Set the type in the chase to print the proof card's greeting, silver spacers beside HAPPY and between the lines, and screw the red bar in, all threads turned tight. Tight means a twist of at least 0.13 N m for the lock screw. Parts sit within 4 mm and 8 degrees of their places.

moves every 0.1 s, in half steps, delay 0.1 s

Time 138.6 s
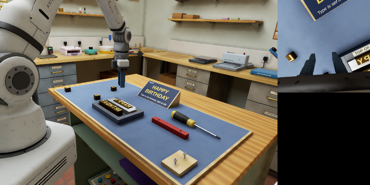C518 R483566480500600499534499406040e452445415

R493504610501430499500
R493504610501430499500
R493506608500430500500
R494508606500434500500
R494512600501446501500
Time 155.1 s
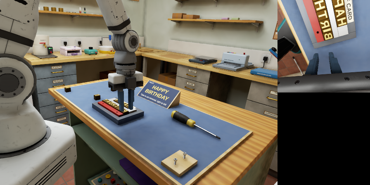C518 R494566407503600495590499544024e451430379

R574500416503574500500
R573502414503576500495
R575504414501576499500
R577506416501574499500
R576508417501574499500
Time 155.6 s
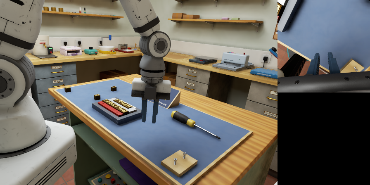C518 R511565388499600498599500486019e461432371

R573510417501572499500
R567514423501564499500
R560518433500550497500
R543520453500530497500
R527518473500512497500
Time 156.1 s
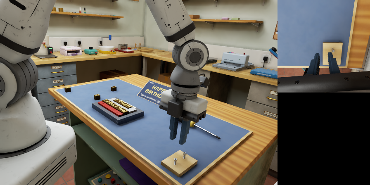C518 R530568367499600500572501431019e474437363

R511510489
hold
R500500500500500500500
hold
R500502500
R497512503
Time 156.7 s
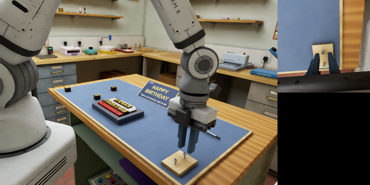C518 R535571362500600500566500424019e477439361

R494522503499502501500
R496526501
R500522500
R500512500
R500504500
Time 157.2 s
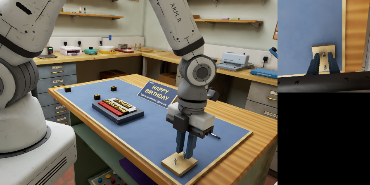C518 R534576362500600500565500424019e481441361

hold
R500500500500500500487
hold
hold
hold
hold
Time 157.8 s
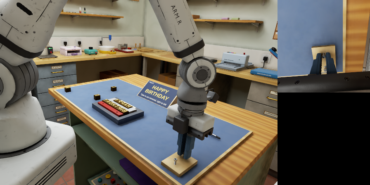C518 R534576362500600500565500424010e481442361

hold
R500492500500500500497
R500480500
R496470504
R486468514
R471468533
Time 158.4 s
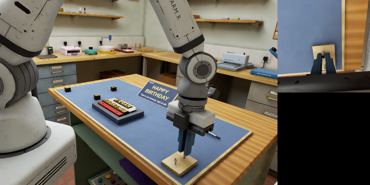C518 R534573363500600500565500424008e479440362

R450470557
R433474577
R423482584
R422486586
R423490587
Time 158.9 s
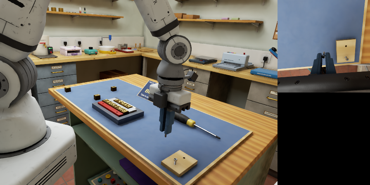C518 R521566378500600499565500424008e465433368

R423492587501498499500
R422492589
R422494588
R422498588
R423504587
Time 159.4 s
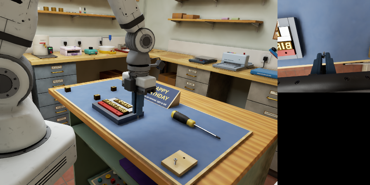C518 R500564400501600499565499424008e452430375

R427508583
R443514567
R462518544503500503500
R479516524
hold
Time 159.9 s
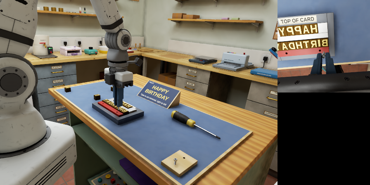C518 R484566418501600499566499424008e448430383

hold
hold
R499504499504500501500
R499508499506500503500
R500508500
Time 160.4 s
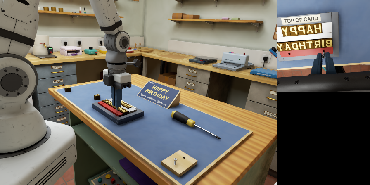C518 R483567420500600501565501424008e448430384

R501508501501500501500
R501506501
R500504500
R500502500
hold
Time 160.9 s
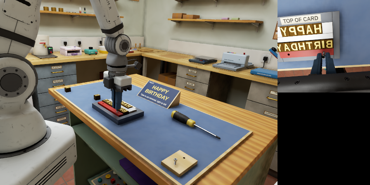C518 R483569420498600503565503424008e450431385

hold
hold
R499508499
R499516499
R500516500
R500512500
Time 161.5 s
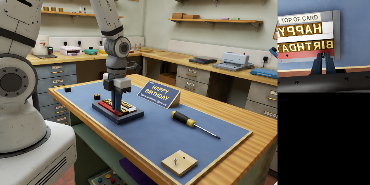C518 R483571419499600503565503424008e451432386

R500508500
R500506500500500500506
hold
hold
hold
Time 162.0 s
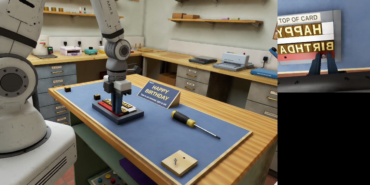C518 R483573420498600503565503424014e453433387

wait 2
R501490499
R504480496
R513472481
R525472463
R543476439
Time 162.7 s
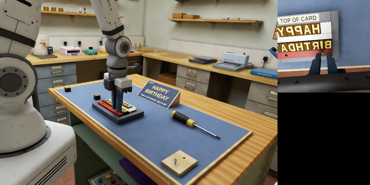C518 R484570418498600503565503424014e451431384

R556482420499500499500
R563488407
R564494406
R565498405497500500500
R567502406496500499506
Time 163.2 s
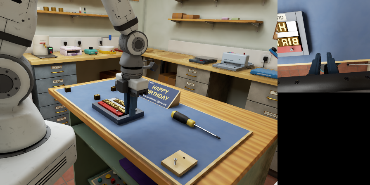C518 R498565398499600503565503424014e453429374

R567502406
R565504405
R565508405497500497500
R566510407
R563512413496500499500
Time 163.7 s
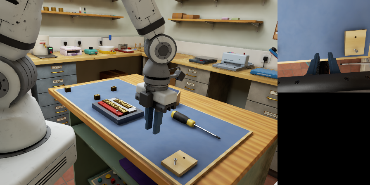C518 R515566373499600502565502424020e462432365

R556516420
R539520443
R524518467
R511512486
hold
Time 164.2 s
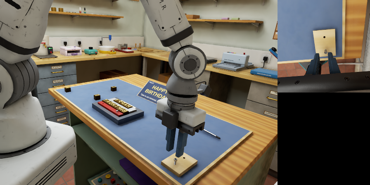C518 R527570356500600500565501424020e472436358

hold
hold
R499510501
R497522500
R497526500
